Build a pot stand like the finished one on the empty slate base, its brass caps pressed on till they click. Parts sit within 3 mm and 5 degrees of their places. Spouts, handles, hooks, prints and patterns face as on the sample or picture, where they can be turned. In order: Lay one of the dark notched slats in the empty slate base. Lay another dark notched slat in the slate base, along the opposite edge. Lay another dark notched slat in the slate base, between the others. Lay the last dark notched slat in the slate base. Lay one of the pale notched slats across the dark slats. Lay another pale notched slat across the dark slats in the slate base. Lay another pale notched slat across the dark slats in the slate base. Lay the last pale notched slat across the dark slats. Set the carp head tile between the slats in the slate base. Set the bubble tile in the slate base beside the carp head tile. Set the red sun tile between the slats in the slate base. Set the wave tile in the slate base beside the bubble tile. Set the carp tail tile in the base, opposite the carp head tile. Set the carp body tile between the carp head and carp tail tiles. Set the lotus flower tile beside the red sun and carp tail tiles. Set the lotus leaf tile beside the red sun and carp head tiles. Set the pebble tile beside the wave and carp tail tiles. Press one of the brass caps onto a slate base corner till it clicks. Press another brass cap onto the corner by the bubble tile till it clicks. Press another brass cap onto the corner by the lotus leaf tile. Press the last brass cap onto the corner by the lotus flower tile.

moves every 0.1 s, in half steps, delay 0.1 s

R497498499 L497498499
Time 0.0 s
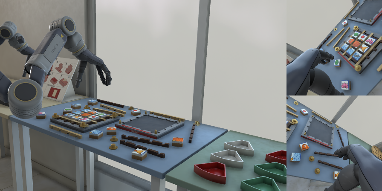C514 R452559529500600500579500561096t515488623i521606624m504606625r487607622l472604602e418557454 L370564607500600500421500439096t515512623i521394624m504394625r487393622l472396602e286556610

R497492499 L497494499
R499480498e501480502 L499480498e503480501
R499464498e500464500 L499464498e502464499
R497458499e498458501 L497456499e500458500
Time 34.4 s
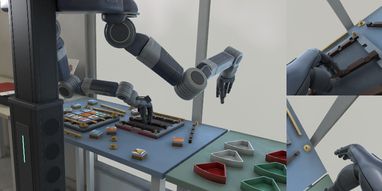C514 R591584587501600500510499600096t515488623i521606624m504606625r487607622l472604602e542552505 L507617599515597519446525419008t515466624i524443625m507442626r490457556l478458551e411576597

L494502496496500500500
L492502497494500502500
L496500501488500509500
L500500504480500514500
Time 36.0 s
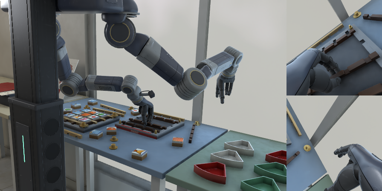C514 R591584587501600500510499600096t515488623i523606624m506606625r489541583l478542588e542552505 L506619599505600501445504417008t515466624i524443625m507442626r490457556l478458551e413575599

Rl500501483
hold
R496498500500504500500t500508501i500489501m500492500r500500499l500500497 Lt501495498i500503499m500502499
R493500498500508500500t500512501i500485501m500488500 Lt500499500i500501500m500501500
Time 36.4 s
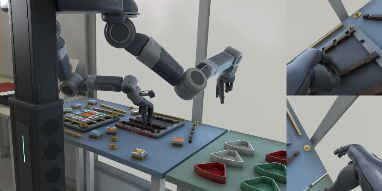C514 R591584587501600500510499599096t515488623i523605624m506606625r490540567l478539561e542552505 L506619599505600501445504417008t515466624i524443625m507442626r490457556l478458551e413575599

R488504496500512500500t500512501i501487500m500488500 Lt500501500i500498500m500498500
R483508496500518500500t500512500i501489500m500488500 Lt500502500i500497500m500497500
R479512495498528501500t500513500i500488500m500488500 L497494499t500503500i500496500m500496500
R474514493500536500500t500512500i500488500m500488500 L498486501t500504500i500496500m500496500e506492510
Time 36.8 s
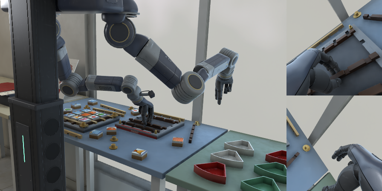C514 R589585587500600500522500598069t515504624i524586625m506590625r490540567l478539560e540555503 L506619599505600501445504417012t514468625i524441625m507440626r490457556l478458551e413575599

R469518493500544500500t500512500i500488500m500488500 L496470501t500502500i500496500m500497500r500501504l500501503
R465524492498550501500t500511500i500488500m500488500e465536488 L496454501499500503500
R462524491500554500500t500510500i500488500m500488500e462536491 L487438505499504503500r500502507l501502506
R462524491500556500500t500509500i500495500m500488500 L471426509499508503500
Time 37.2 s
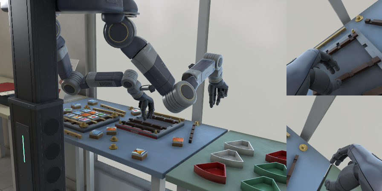C514 R582590585500600500555500584038t515519624i524570626m506574625r490540567l478539560e533563500 L506611599504600501445503417019t514471625i524437625m507437626r490458559l478459554e415573602

R462524491500556500500t500510500i500495500m500495500 L448428516500512504500r500500503l500500503
R460524492500556500500t500504500m500495500 L425444523500518504500r500500502l500500502e436510506
R460524492500556500500t500504500 L408468528499524503500r500500502l500500502e407526477
R462524491497554499500t500506499i499496499m500495499r500501499 L402486530499526503500e398546420
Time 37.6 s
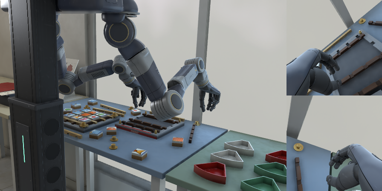C514 R574596583499600500585500553022t515528625i524564626m506565626r490540567l478539560e523571501 L493597604502600500435501424019t514471625i524436626m507436626r490459564l478460558e407574604

R466522490497550499500t500502499i500499499m500499499 L405496527501524502500r500500502e419550364
R473520491500544500500t500501500i500501500m500501500 L419498523501522502500e457538332
R476518492500538500500t500498501 L430498523501520502500e506518319
R476522492500538500500 L428500524501518502500e536498335
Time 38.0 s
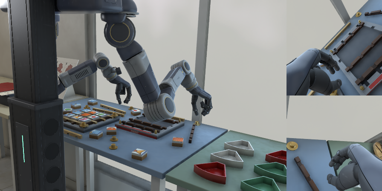C514 R567601581500600500599500516018t515530624i524563625m506564625r490541566l478539560e516575506 L472596610501600499422500438019t514471625i524436626m507436626r490459566l478461559e391584566

R474528493500542500500 L410504527503522503500
R472530494500544500500 L400502531503526501500
R473530496500538500500 L408502528501526502500
R479530495500528500500 L423500524501522502500
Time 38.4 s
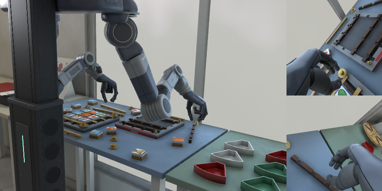C514 R562607580500600500599500487019t515530625i524564625m506564625r490541566l478539560e513576510 L455596616501600500413501450019t514471625i524436626m507436626r490459566l479461559e397581547

R488526496498516501500 L446498517501514502500
R495518498 L469498508501508502500
R499508498 L487500501
R499502498500500500500
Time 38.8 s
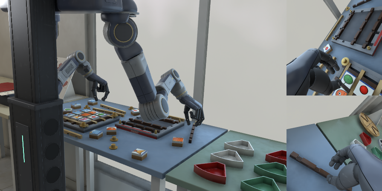C514 R560613580499600499597500477019t515530625i524564625m506564625r490541566l478539560e512577512 L445596619500600500409500459019t514471625i524436626m507436626r490459566l479461559e399581548

L499500498500500500500
hold
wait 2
L499502498
R500498500
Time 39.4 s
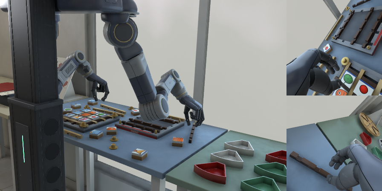C514 R560613580499600499597500477019t515530625i524564625m506564625r490541566l478539560e512577512 L445596619500600500409500459019t514471625i524436626m507436626r490459566l479461559e399581548

hold
hold
R497506497502500499500
R494514496
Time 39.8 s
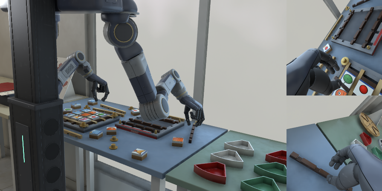C514 R560613580500600500597500477019t515530625i524564625m506564625r490541566l478539560e511577512 L445596619500600500409500459019t514471625i524436626m507436626r490459566l479461559e399581548

R497522497
R499526498
R497526499
R497524499
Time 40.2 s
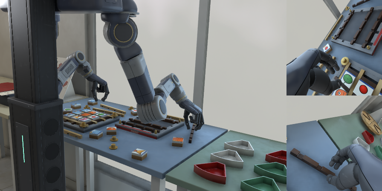C514 R559618580500600500597500477019t515530625i524564625m506564625r490541566l478539560e510578511 L445596619500600500409500459019t514471625i524436626m507436626r490459566l479461559e399581548

R497518499e502500495
R499510498
R499504498
hold
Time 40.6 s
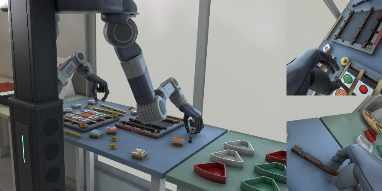C514 R559622580500600500597500477019t515530625i524564625m506564625r490541566l478539560e509578510 L445596619500600500409500459019t514471625i524436626m507436626r490459566l479461559e399582548

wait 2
Rt500507499i500495500m500495500
hold
Rt500506500i500495500m500495500
Rt500502500i500495500m500495500
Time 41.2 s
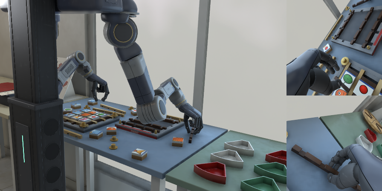C514 R559622580500600500597500477010t515535624i524560625m506560625r490541566l478539560e509578510 L445596619500600500409500459019t514471625i524436626m507436626r490459566l479461559e399582548

Rt500502499i500499499m500499499
Rt501507497i499497498m500497498r500500498l501501498
Rt501510497r500500497
Ri499497499r500500497l501501497
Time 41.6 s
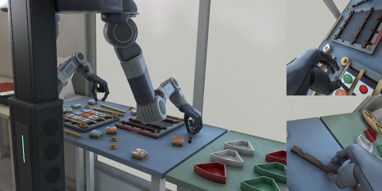C514 R559622580500600500597500477009t515535624i524559625m506559625r490541565l478539559e509578510 L445596619500600500409500459019t514471625i524436626m507436626r490459566l479461559e399582548

R499494498t501507498r500500497
R499484498i500496499m500496498r500500497l500500498
R498472501r500500497l500500498
R494458502502498499500
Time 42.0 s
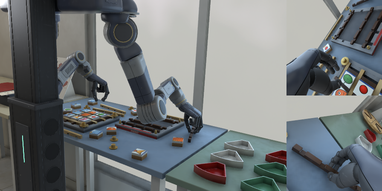C514 R559621579500600500597500477008t515536624i524559625m506559625r490541561l479540556e510578510 L445596619500600500409500459019t514471625i524436626m507436626r490459566l479461559e399582548

R486448508501490497500t500507498i499496499r500501497l500501498
R471444518501478497500
R452454530501464497500r500501497l500501498
R434472541503452497500e489506489
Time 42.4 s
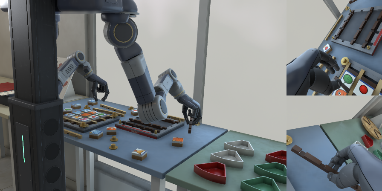C514 R555609583501600501599499489008t515536624i524559625m506559625r490541558l478541553e510578510 L445596619500600500409500459019t514471625i524436626m507436626r490459566l479461559e399582548

R424486547504446494500e481508484
R423494550505444491500r499501499l500501499e472510483
R423498550507442491500e469510482
R423500550507442491500e471510481
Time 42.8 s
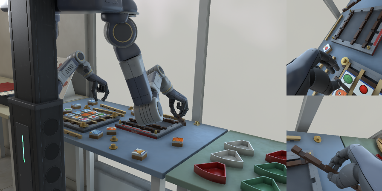C514 R541606592504600505597495525008t515536624i524559625m506559625r490542556l478542552e506580508 L445596619500600500409500459019t514471625i524436626m507436626r490459566l479461559e399581548

R422500548506444489500e475508486
R422502548506444487500e483506490
R430508545506450487500e493502492
R442516538505458490500e496500495
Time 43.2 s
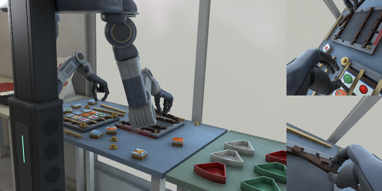C514 R524606604510599512575485564008t515536624i524559625m506559625r489542556l478542551e501581505 L445596619500600500409500459019t514471625i524436626m507436626r490459566l479461559e399582548

R460520524502470493500
R480522510502486495500
R493516503
R497506499503498501500
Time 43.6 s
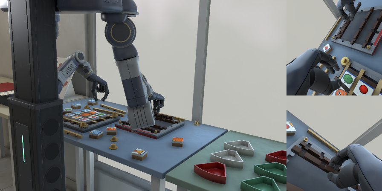C514 R515611610513598516558479579008t515536624i524559625m506559625r489542556l478542551e499582504 L445596619500600500409500459019t514471625i524436626m507436626r490459566l479461559e399581548

hold
R499498498500500500500
hold
hold
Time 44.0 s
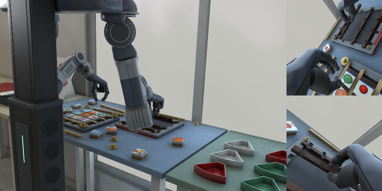C514 R515612610512598517557479579008t515536624i524559625m506559625r489542556l478542551e498582503 L445596619500600500409500459019t514471625i524436626m507436626r490459566l479461559e399581548

R501506497
R503512497
R501516497
R499518498
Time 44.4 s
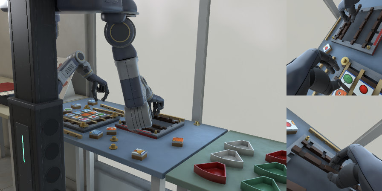C514 R515614610513598517557479579008t515536624i524559625m506559625r489542556l478542551e497582502 L445596619500600500409500459019t514471625i524436626m507436626r490459566l479461559e399581548

R499516498
R499510498
R497506499
R496504500
